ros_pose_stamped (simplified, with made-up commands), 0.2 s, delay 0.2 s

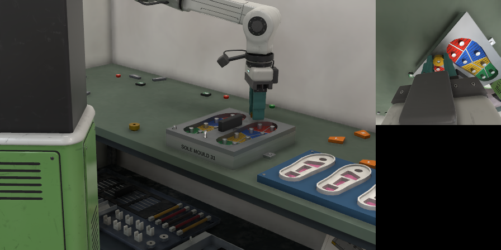R 473 -425 60, 0 0 -100, -99 -12 0, 27. Base. Camera -971 -243 531, 94 -1 -33, 0 -100 1
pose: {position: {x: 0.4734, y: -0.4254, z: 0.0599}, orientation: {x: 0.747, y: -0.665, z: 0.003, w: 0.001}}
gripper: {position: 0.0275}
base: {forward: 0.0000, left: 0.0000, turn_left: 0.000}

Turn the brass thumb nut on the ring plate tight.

pose: {position: {x: 0.4738, y: -0.4246, z: 0.0605}, orientation: {x: 0.355, y: -0.935, z: -0.002, w: 0.000}}
gripper: {position: 0.0000}
base: {forward: 0.0000, left: 0.0001, turn_left: 0.001}
